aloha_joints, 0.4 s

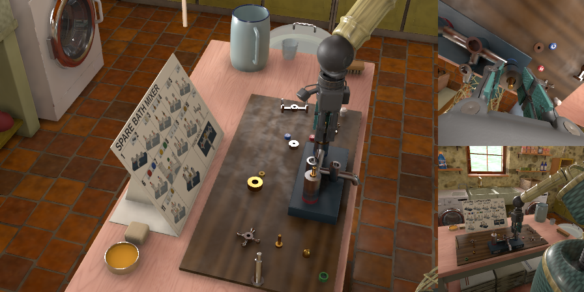R joints 156 23 25 120 -39 -52 41, 604 -157 989, 0 0 -100, 3 -100 0, 37. Torso joints 516. Base. Camera 797 1007 1925, 6 -75 -65, -100 -7 0
[2.719, 0.404, 0.444, 2.103, -0.680, -0.912, 0.717, 0.33, 0.516, 0.000, 0.000, 0.000]

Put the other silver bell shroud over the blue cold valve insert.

[2.714, 0.396, 0.447, 2.097, -0.677, -0.911, 0.719, 0.00, 0.516, 0.000, 0.000, 0.000]
